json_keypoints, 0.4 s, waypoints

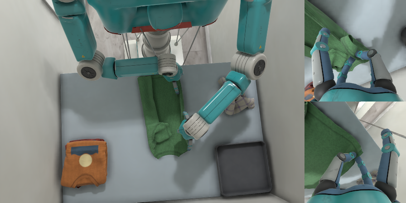R 244 58 843, -1 24 -97, 0 97 24, 0, tips 0 -6 123, 77 0 121, 0 7 124, -76 0 121. L 495 73 878, 6 -2 -100, 0 100 -2, 1, tips 0 8 120, 76 0 122, 0 -7 119, -76 0 122. Base. Camera 493 -74 1932, -13 1 -99, 10 99 0
{"right": {"points": [245.6, 29.0, 959.6, 244.2, 47.9, 840.6, 244.3, 67.3, 845.4], "thumb": [0.0, -5.9, 122.9], "index": [77.0, 0.0, 121.2], "middle": [0.0, 7.1, 123.8], "ring": [-76.0, 0.0, 121.5]}, "left": {"points": [487.6, 75.8, 997.4, 494.7, 84.1, 877.5, 494.6, 62.9, 877.9], "thumb": [0.0, 7.7, 119.7], "index": [75.7, 0.0, 121.5], "middle": [0.0, -6.9, 118.5], "ring": [-75.8, 0.0, 121.7]}, "base": [0.0, 0.0, 0.000]}

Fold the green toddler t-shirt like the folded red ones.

{"right": {"points": [245.6, 1.8, 950.1, 244.9, 36.6, 834.8, 244.9, 55.5, 842.3], "thumb": [0.0, 26.4, 93.4], "index": [75.1, 0.0, 121.8], "middle": [0.0, -35.9, 73.9], "ring": [-75.5, 0.0, 121.5]}, "left": {"points": [484.0, 35.4, 985.5, 496.2, 38.6, 865.7, 496.1, 18.6, 866.9], "thumb": [0.0, -17.1, 98.5], "index": [75.3, 0.0, 121.7], "middle": [0.0, 25.1, 86.8], "ring": [-75.7, 0.0, 121.9]}, "base": [0.1, 0.0, 0.000]}
